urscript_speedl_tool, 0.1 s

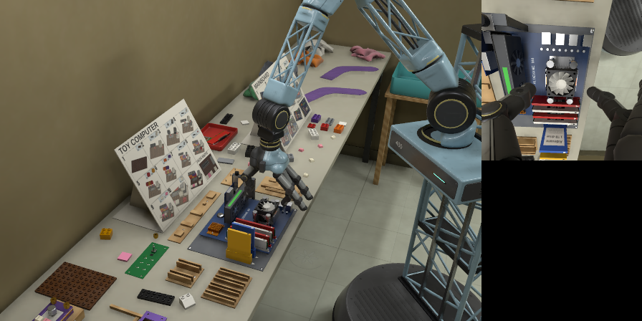R 96 918 1367, 0 100 1, 92 0 -39, 89, tips 0 -57 176, 30 124 157, 0 55 178, -30 124 157. Camera 1015, 1 50 87, 100 -1 0

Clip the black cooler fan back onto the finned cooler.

speedl(in_tool([0.074, 0.126, -0.130, 0.00, 0.00, 0.00]), a=5)
rq_move(105)
set_thumb([0.000, 0.000, 0.000])
set_index([0.000, 0.000, 0.000])
set_middle([0.000, 0.000, 0.000])
set_ring([0.000, 0.000, 0.000])
